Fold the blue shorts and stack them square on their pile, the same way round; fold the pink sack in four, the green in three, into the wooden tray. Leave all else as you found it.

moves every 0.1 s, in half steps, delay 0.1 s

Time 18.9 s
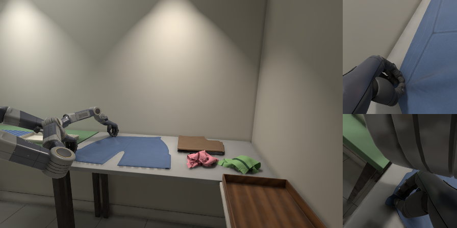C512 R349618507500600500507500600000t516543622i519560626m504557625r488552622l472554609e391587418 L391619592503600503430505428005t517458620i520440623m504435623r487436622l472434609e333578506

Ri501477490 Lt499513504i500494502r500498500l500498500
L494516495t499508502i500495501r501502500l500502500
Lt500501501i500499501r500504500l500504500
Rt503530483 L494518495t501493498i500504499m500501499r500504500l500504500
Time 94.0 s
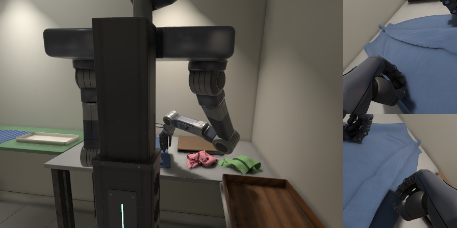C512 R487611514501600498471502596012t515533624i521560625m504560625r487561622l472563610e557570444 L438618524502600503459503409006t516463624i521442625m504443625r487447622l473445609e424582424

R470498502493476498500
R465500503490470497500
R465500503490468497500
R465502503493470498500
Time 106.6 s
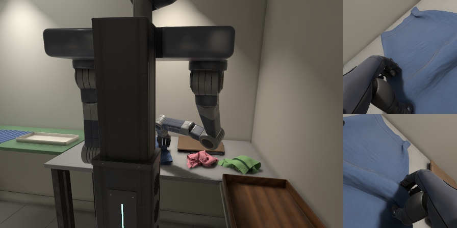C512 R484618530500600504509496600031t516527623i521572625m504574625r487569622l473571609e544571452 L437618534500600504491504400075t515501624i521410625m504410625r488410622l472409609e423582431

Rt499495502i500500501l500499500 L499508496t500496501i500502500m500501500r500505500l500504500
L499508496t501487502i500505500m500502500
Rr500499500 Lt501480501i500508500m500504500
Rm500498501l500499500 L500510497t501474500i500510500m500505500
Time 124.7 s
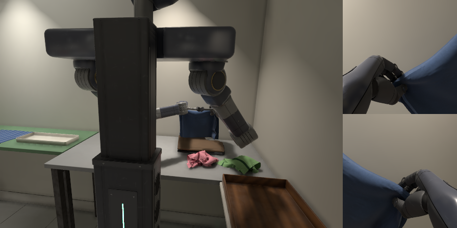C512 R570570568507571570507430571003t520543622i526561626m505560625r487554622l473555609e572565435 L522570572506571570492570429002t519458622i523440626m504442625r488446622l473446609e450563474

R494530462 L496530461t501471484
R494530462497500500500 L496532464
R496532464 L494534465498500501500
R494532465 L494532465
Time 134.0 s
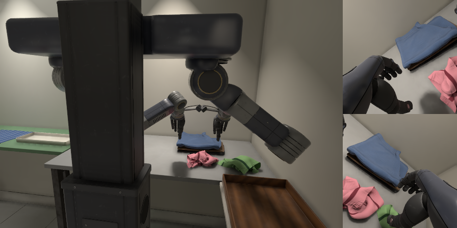C512 R558580486502599512509488599064t515507625i521586625m504586625r487587622l472589609e582552382 L511580491501599512490512401064t515493625i521414625m504414625r487414621l472411609e444571436

L501504492500502500500t500499500i500501500l500501500
L507510485t500497500i500502500m500502500r500502500l500502500
L511518482497504500500t501495500i500503500l500502500
L515524479496506501500t500498500i500504500m500503500r500503500l500502500
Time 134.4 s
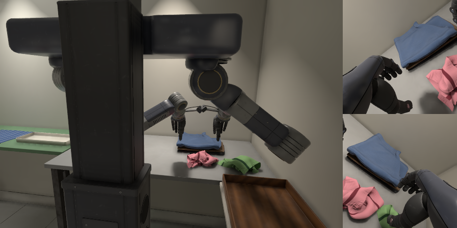C512 R558579486502599513509487599064t515507625i521586625m504586625r487587622l472589609e582552382 L513582488501599510488510401059t515490625i521416625m504415625r487415621l473413609e444572435

L519532476496506501500t500495500r500503500l500503500
L522538472497506500500t501486499i500508500m500505500r500505500l500505500
L520542473497508500500t500499500i500501500m500501500
L518544477494508499500t501490498i500507499m500505499r500505500l500504500
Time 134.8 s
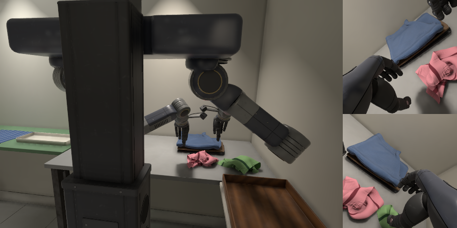C512 R558579486502599512509487599064t515507625i521586625m504586625r487587622l472589609e582552382 L518590483501600508484508402046t515481624i521422625m504419625r487420621l473418609e443573432

L513546481494506499500t500502500i500502500m500504500l500502500
L509546486497506500500t500495500i500503500m500502500r500504500l500504500
L509548489497506500500t500486497i500507499m500504499r500503500
L507548490497504500500t499498500i500503500m500505500r500504500l500504500
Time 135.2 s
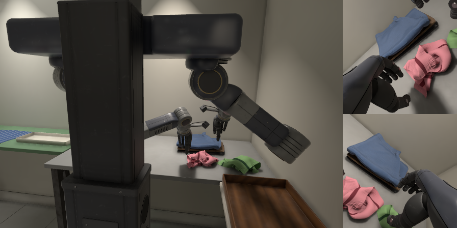C512 R558579486502599512509487599064t515507625i521586625m504586625r487587622l472589609e582552382 L521601480501600505479505402036t515476623i521427625m504423625r487425621l473423609e442574430

L504542492498504501500
L502536496500504500500t500503501i500499500m500499500r500502500l500503500
L500528497t501492499i500504500m500499500r500501500
L498518497t501500500i500500501m500501500
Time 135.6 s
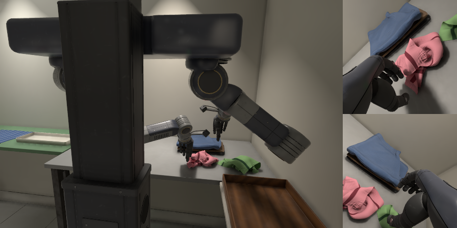C512 R558579486502599512509487599064t515507625i521586625m504586625r487587622l472589609e582552382 L522609479501600504477504403032t515474623i521429625m504425625r487428621l472426609e440575429

L499508498500502500500t500495499i500503500m500504500
L499502498t500504501i500500501m500500501
Lt499505501i500499500m500501500
Lm500501500
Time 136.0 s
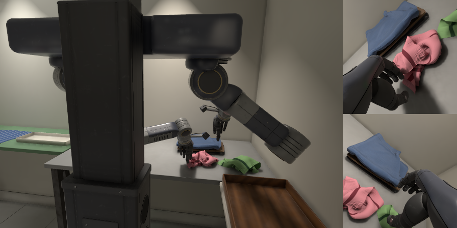C512 R558579486502599512509487599064t515507625i521586625m504586625r487587622l472589609e582552382 L522610479501600504476504403031t515475624i521430626m504427625r487428621l472426609e440576428

hold
L499500498t500501500
L499504498
L499508498
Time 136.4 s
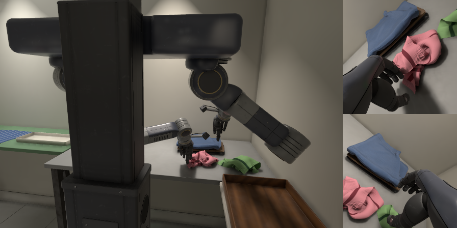C512 R558579486502599512509487599064t515507625i521586625m504586625r487587622l472589609e582552382 L522611479501600504476504403034t515478624i521428625m504429625r487428621l472426609e440576428

L500512497
L500514497
L500516497
L499516496
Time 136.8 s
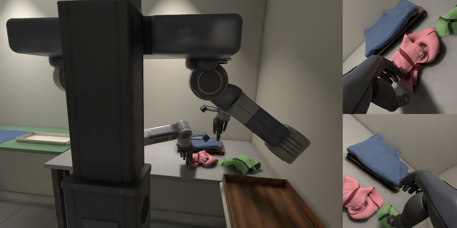C512 R558579486502599512509487599064t515507625i521586625m504586625r487587622l472589609e582552382 L522614479501600504476504403034t515478624i521428625m504429625r487428621l472426609e440576428

L498512497
L499508498
L499506498
hold
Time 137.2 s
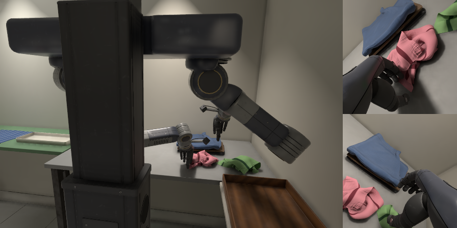C512 R558579486502599512509487599064t515507625i521586625m504586625r487587622l472589609e582552382 L523617478501600504476504403034t515478624i521428625m504429625r487428621l472426609e440576428

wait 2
L499500498
L499504498
L497506500
L497504500
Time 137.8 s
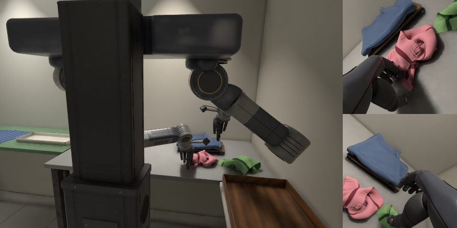C512 R558579486502599512509487599064t515507625i521586625m504586625r487587622l472589609e582552382 L523618478501600504476504403034t515478624i521428625m504429625r487428621l472426609e440576428

L497502500
hold
L499502498
hold
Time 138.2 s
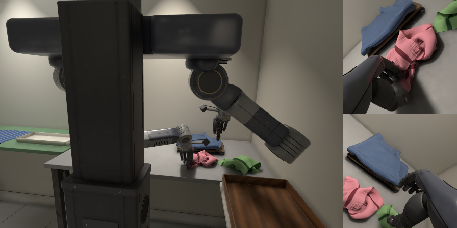C512 R558579486502599512509487599064t515507625i521586625m504586625r487587622l472589609e582552382 L523618478501600504476504403034t515478624i521428625m504429625r487428621l472426609e440576428

hold
hold
L497502500i500501500
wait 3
L498502497
Lm500499500
hold
Li501500500
hold
L497502500t500498500i500501500r500506500l500506500
Lt501491498i499505499m500502499
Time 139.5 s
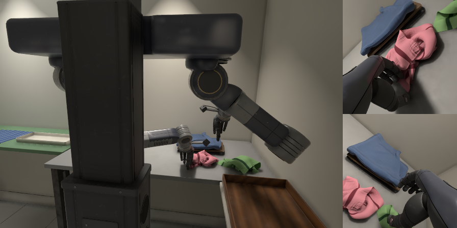C512 R558579486502599512509487599064t515507625i521586625m504586625r487587622l472589609e582552382 L523618478501600504476504403033t515477624i521429625m504429625r487429622l472428610e440576428

Lt501497500i499501500m500501500l500504500
Lt501491498i500505499m500503500r500502500
L499502498t500502501i500500501m500499501
Lt500496499i500503500m500501500r500501500l500501500
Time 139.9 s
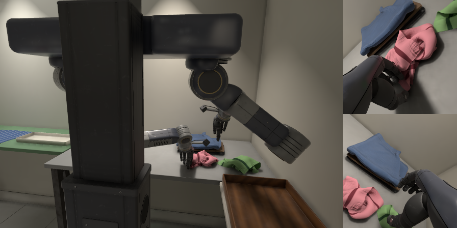C512 R558579486502599512509487599064t515507625i521586625m504586625r487587622l472589609e582552382 L523618479501600504476504403023t516470623i521432625m504431625r487434621l472432610e440576428

Lt501489497i500507498m500503499r500502500l500502500
L497504500t501481494i500511497m500505498
Lt502476491i500514496m500507498r500502500l500502500
Lt502482493i500512497m500506499r500502500l500502500
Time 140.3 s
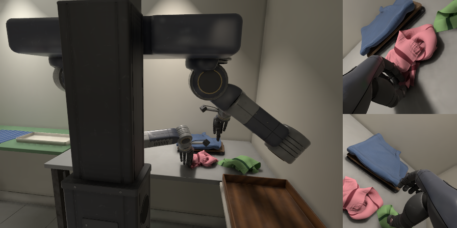C512 R558579486502599512509487599064t515507625i521586625m504586625r487587622l472589609e582552382 L523619479501600504476504403000t517453618i521442622m504436623r487436621l472434610e440576428

L498500501t502486494i499511497m500507499r500503500l500503500
Lr500504500l500504500
L498502501t502487494i499513496m500505499r500504500l500505500
L498502501t502489495r500504500
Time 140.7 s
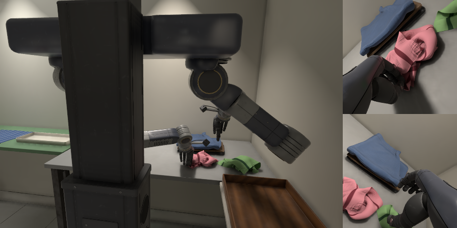C512 R558579486502599513509487599064t515507625i521586625m504586625r487587622l472589609e582552382 L523619479501600504476504403000t515449617i520443623m504443622r487440622l472439610e440576428

L498502501t503485492i500515494m501504499r500504500l501503500
L498502501t503486493i499514495m501504500l501503500
L500502503t504484491i499515494m500505499r500502500
Lt504483490i499516493r500502500l500502500
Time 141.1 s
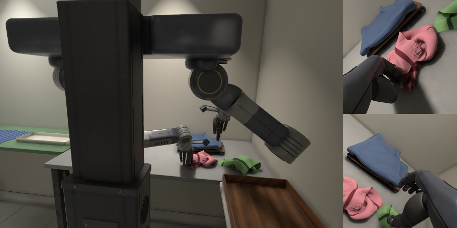C512 R558579486502599513509487599064t515507625i521586625m504586625r487587622l472589609e582552382 L523619480501600504476504403000t515449618i521444624m504445623r487444622l473443610e440576428

L499498498t500512506i500499501m500499502r500503500l500504500
Lt500510507i499501502m500501503r500505500l500506500
L499500498r500505500l500506500
Lt500500502i500504500m500504500r500505500l500505499
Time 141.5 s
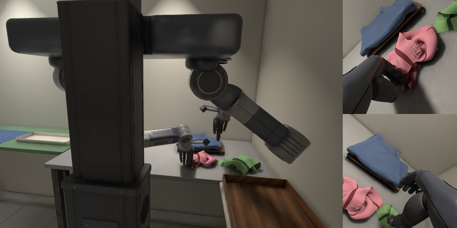C512 R558579486502599512509487599064t515507625i521586625m504586625r487587622l472589609e582552382 L523618480501600504476504403000t515458625i521445626m504446626r487450622l472449610e440576428

Lt500495500i500506500m500506500r500504500
hold
Li500507499m500505500
Lt502488496i499508497m500504498
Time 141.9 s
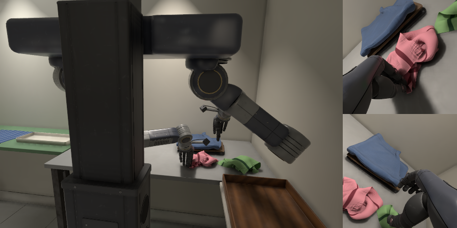C512 R558579486502599512509487599064t515507625i521586625m504586625r487587622l472589609e582552382 L523618480501600504476504403000t514458626i522449626m504451626r487453622l472451609e440576428

Lt503471488i498517493m501509495
L498498497t503474490i498513495m501507496r500499500l500499501
L498492497t503488495i500502499m501500498r500495500l499495501
L499486498t502501499i501495501m500494500r500492500l500493500
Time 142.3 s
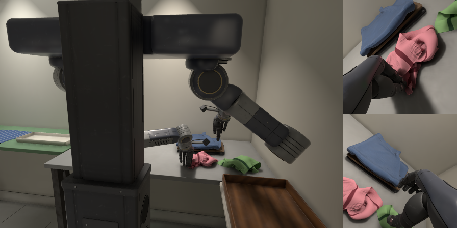C512 R558579486502599512509487599064t515507625i521586625m504586625r487587622l472589609e582552382 L523618479501600504476504403000t513456625i520449626m504451626r487452622l472450610e440576428

L500480500t502511499i500495499m500490500r500491500l500489500
L498476501t501505499i500495500m500495500r500495500l500495500
L497476500t501510500i500489500m500491500r500491500l500492500
L499480498t500505500i500493500m500496500r500495500l501496500
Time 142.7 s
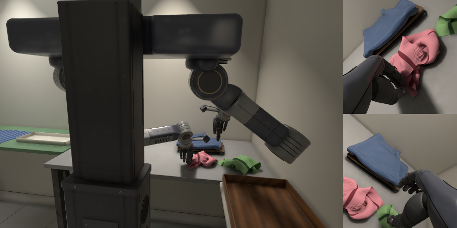C512 R558579486502599512509487599064t515507625i521586625m504586625r487587622l472589609e582552382 L523613480501600504476504403006t515464624i521443626m504442625r487442622l472440609e441575429

L499484498t500509500i500491500m500492500r500491500l500492500
L499486498l500494500
L499490498t500507500i500493500m500493500r500493500l500492500
Lt500505500i500494500m500494500r500495500l500494500
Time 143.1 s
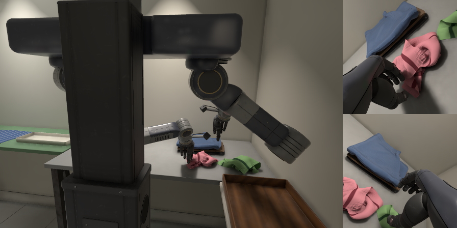C512 R558579486502599512509487599064t515507625i521586625m504586625r487587622l472589609e582552382 L523611480501600504476504403024t515473624i521434626m504434625r487433622l472431609e441575429

Lt500506500i500494500m500494500r500494500l500494500
L496498498
hold
hold
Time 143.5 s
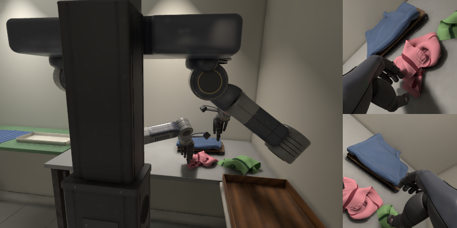C512 R558579486502599512509487599064t515507625i521586625m504586625r487587622l472589609e582552382 L523611480501600504476504403036t515479624i521428626m504428625r487427622l472425609e441575429

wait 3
R494500499500496500500t500501500l501500500 L496496498
R491500501500490500500t501500500i500499500r500499500l500499500 L493492500t500501500i500499500m500499500r500499500l500499500
R488502501500484500500t500504500i500497500m500498500 L488488501
R484506502500480500500t500503500m500497500r500497500 L486484501t500502500i500498500m500498500r500498500l500498500
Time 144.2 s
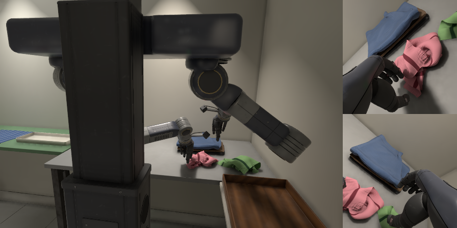C512 R557580486501599512502488599062t515508625i521585625m504586625r487586622l472587610e583551383 L522609480501600504476504403037t514479624i521427626m504427625r487426622l472425609e441575429

R482508503502476499500t500505500i500497500m500498500l500498500 L482480503
R481510504502472499500t501512499i500493500m500496499r500497500l500497500 L478478507500502500500t501503500i500498500m500498500r500498500l500498500
R481514504500468500500t500502500i500498500m500499500 L476478508
R481516504501468502500t500507500i500495500m500496500r500497500l500497500 L475478506500502500500t500503501i500498500m500498500r500498500l500498500
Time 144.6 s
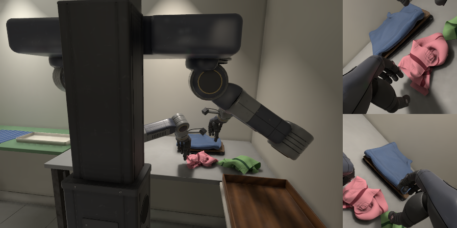C512 R553583487498599512481488597049t516517624i521579625m504582625r487583622l472584610e585548383 L518605481501600504475504403042t515482624i521425626m504425625r487424622l472422610e438576428

R482516503501470502500t499497500i500501500m500498500 L473480507500502500500
R482518503501470502500t500499500i500499500m500497500r500497500l500498500e510486510 L474480509500502500500t500502500i500498500m500498500r500498500l500497500
R484520502500468500500i500501500 L474478509500502500500i500498500
R487520502502468499500t500501500i500498500m500497500r500497500l500498500 L473480510500504500500t500502500i500497500m500498500r500498500l501498500
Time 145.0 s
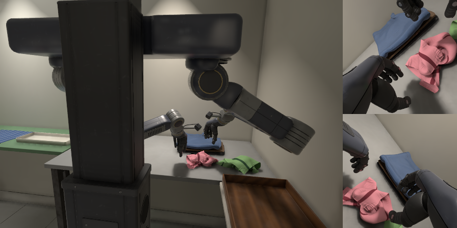C512 R550587488495599512459487590048t515515624i521578625m504579625r487580622l472582610e587545385 L512600483501600504473504404046t515484624i521423626m504423625r487422622l472420610e436577428

R487520502503468500500t500505500i500497500m500499500 L471480511500504500500m500498500
R486522501501470502500t500503500m500497500r500497500 L471480511500504500500t500502500i500498500m500497500r500497500l500498500
R487524499501470502500t500505500i500497500m500498500l500497500 L471480511500504500500
R490526500501468502500t500510498i500494499m500496499r500497500l500496500 L471482514500504500500t500502500i500498500m500498500r500497500l500497500
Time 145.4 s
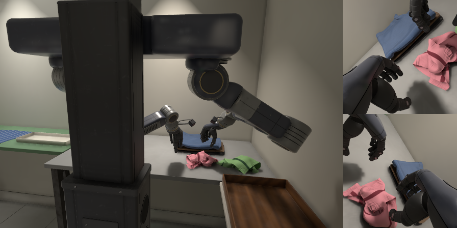C512 R547592489491599511439486578042t515519624i521575625m504576625r487576622l472579610e586546389 L506596486501600503470504405051t515486625i521420626m504420625r487419622l472417610e433578427

R490526500501468502500t500501500i500499500m500499500 L469482518498506501500
R490530500503468500500t500505499i500496500m500498500r500497500l500497500 L467480519498508501500t500503500i500497500m500498500r500498500l500498500
R491534501503468500500t500497501i500500501m500498501e494508529 L467480522497508500500
R493534500501470502500t500502500i500499500m500499500r500497500l500497500 L468482524497508500500t500502500i500498500m500498500r500498500l500499500
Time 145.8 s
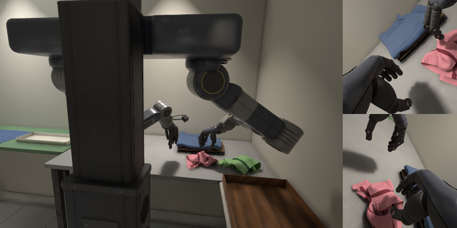C512 R545599489487599510422484561033t515524624i521571625m504574625r488573622l472575610e585549395 L500593490501600502465502406056t515489625i521417626m504418625r487417622l472415610e431578428

R494530499500474500500t500508499i500496499m500498500 L471484521498508501500
R496526498502478499500t500501500i500498500m500499500 L476488518498508501500t500501500i500499500m500498500l500499500
R496520498503484500500t500503500i500497500m500498500 L479490513m500499500
R497514500501488502500t500495501i500501500m500498500 L484492509498504501500
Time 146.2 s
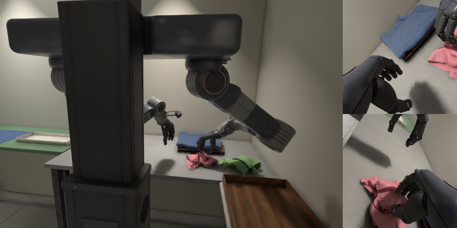C512 R544605489485598509413483547028t515527624i521569625m504572625r488571622l472573610e583551400 L495590495501600500460501408059t515490625i521416626m504416625r487416622l472413610e430578429

R499506498
Ri500502500 L497498500500500500500
hold
hold
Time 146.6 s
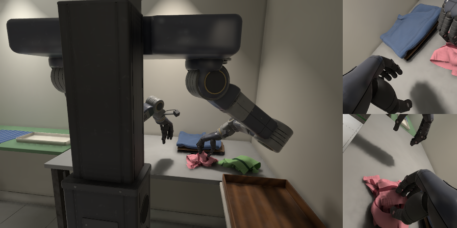C512 R544606489484598508412482545031t515524624i521570625m504570625r488571622l472573610e582551401 L494589495500600500459500409059t515490625i521416626m504416625r487416622l472413610e430578430

R498498497501500502500
R498498497502500503500
R498500497503500508500
R499502496505500511500
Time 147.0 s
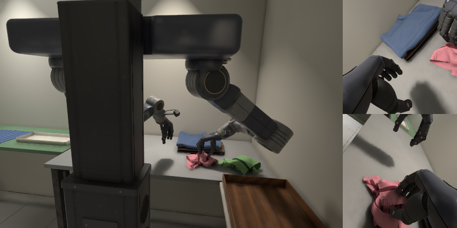C512 R544606489481598509413479544032t515524624i521570625m504570625r488571622l472573610e582552400 L494589495500600500459500409059t515490625i521416626m504416625r487416622l472413610e430578429

R499504496507500512500
R499506496508500514500
R498508494509500516500
R499510496509500516500
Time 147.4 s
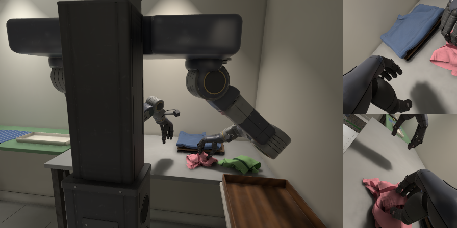C512 R544608489471594515416467543032t515524624i521570625m504570625r488571622l472573610e578557397 L494589495500600500459500409059t515490625i521416626m504416625r487416622l472413610e430578429

R499512496507500512500e489512498
R498512497505500511500e490508500
R498510497504500509500e491508501
R498508497504500505500
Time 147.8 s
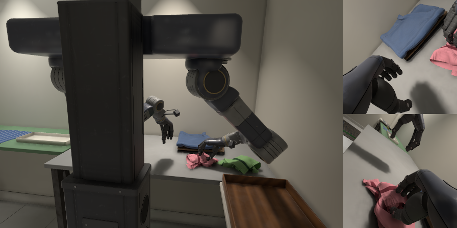C512 R544610488462591519419458541032t515524624i521570625m504570625r488571622l472573610e576559397 L494589495500600500459500409059t515490625i521416626m504416625r487416622l472413610e430578429

R499504498501500502500
R499500498
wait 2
Rt500504499i500499500r500494500l500494500
R497498500t501510498i500496499m500498499
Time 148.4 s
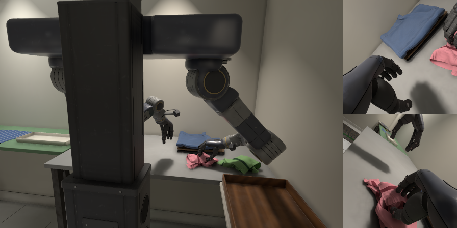C512 R544611488461590520420457541031t515524624i521570625m504570625r488571622l472573610e575560397 L494589495500600500459500409059t515490625i521416626m504416625r487416622l472413610e430578429

Rt501516496i500492499m500496499
Rt501515496i500492498m500495499
Rt501513496i499493498m500495499r500498500l500498500
R496498498t501510497i499494498m500495499r500497500l500497500
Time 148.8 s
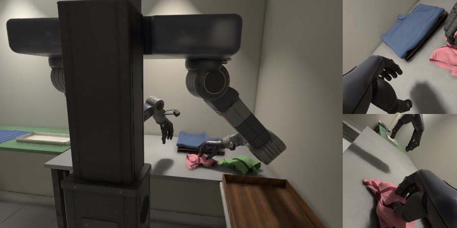C512 R544611488461590519420457541006t516542620i521561623m504565624r488565622l472567610e575560397 L494589495500600500459500409059t515490625i521416626m504416625r487416622l472413610e430578429

R496496498t501509497i500494499m500496499
Rt501509497i500493499m500496499r500497500l500497500
R497498500t501507498
Rt501508497i500492498m500496500r500497500l500497500
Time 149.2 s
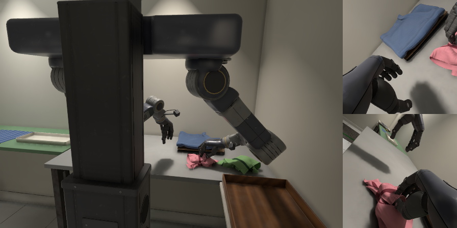C512 R543611488461590519420457541001t517544620i521560624m504561624r488561622l472562610e575560397 L494589495500600500459500409059t515490625i521416626m504416625r487416622l472413610e430578429

R496498501m500496500r500497500
Rt501512495i499490497m500495499l500497500
Rt501515493i499489496m500494498r500498500
R496496498t502519491i499486495m500494498r500498500l501498500
Rt503522488i500483493m501493497
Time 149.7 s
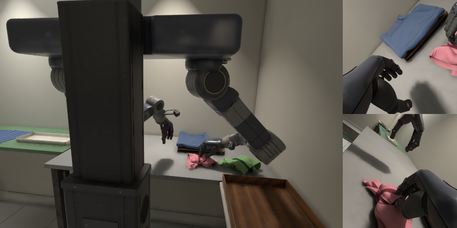C512 R543611489461590519420457541000t517545620i520560624m504559624r488558622l472560610e575560397 L494589495500600500459500409059t515490625i521416626m504416625r487416622l472413610e430578429

R497498500t503523487m501493497l500499500
Ri499482493m501492497r500499500l500498500
R497498500t502524487
R496498498i498481493r500499500
R496498498m500492497r500498500
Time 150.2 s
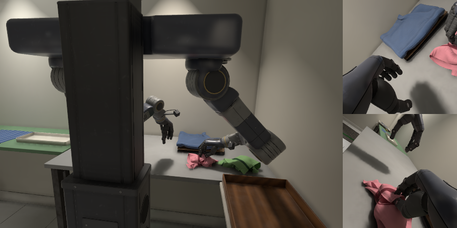C512 R543610489461590519420457541000t517546621i521561625m505558624r488556622l473557610e575560397 L494589495500600500459500409059t515490625i521416626m504416625r487416622l472413610e430578429

Rt503525486i499480492m500491496l500499500
R497498500i499479492r500498500
Rl500498500
Rm500491496
Rt502526485
Rr500499500
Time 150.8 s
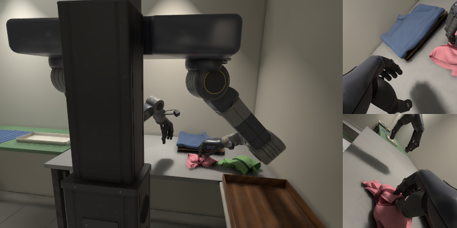C512 R543610489461590519420457541000t518546621i523559626m504557624r488553622l472555610e575560397 L494589495500600500459500409059t515490625i521416626m504416625r487416622l472413610e430578429

Rt502527485m501491496
hold
Ri497479491
Rm500490496l500499500
R499492498 L494498499502500499500
R499482498501502502500r500499500 L490498500503502498500
R497470500t503527485 L483496500506502498500
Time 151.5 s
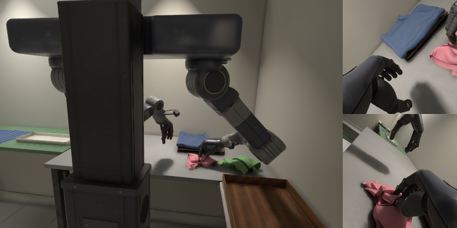C512 R543609489461590520420456541000t517547621i524559626m504556625r488552622l472554610e575560397 L493589495501600501459501409059t515490625i521416626m504416625r487416622l472413610e429578429

R494460499500504500500t503527485i496479491m501491496 L480496500506502498500
R493450500500504500500l500499500e512488489 L476494501508504497500
R494442502501506502500i496478491r500499500e513486488 L470494502509504496500
R491438501502508503500e512488486 L467494502511506495500
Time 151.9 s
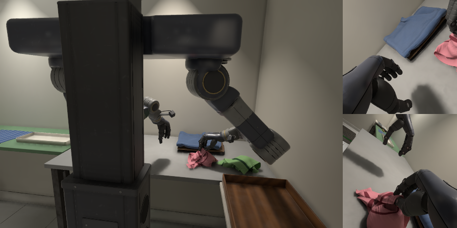C512 R542599489461590522422456544000t516547621i522560626m504555625r488552622l472553610e578558394 L488588496503600507457508410059t515490625i521416626m504416625r487416622l472413610e425580424

R491438501502508503500i498477490m500490495e511488487 L467494502511506495500
R488438501502508503500e510490490 L467494502511506495500
R490440503502508503500e509490491 L467494502510508493500
R487442502502508503500t504527484e509490491 L466494500510508493500
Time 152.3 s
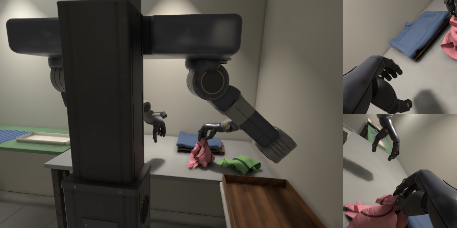C512 R540585490461588525426453548000t516548621i524557626m503554624r488551622l472553610e580555391 L482587497508599515453517414059t515490625i521416626m504416625r487416622l472413610e421582417

R488442504502510503500l500499500 L464492502511508492500
R485442503502512503500m502491496 L464494502510508490500
R482440503505512504500 L466494500509510491500
R478442504505512504500e507490492 L464494499509510491500
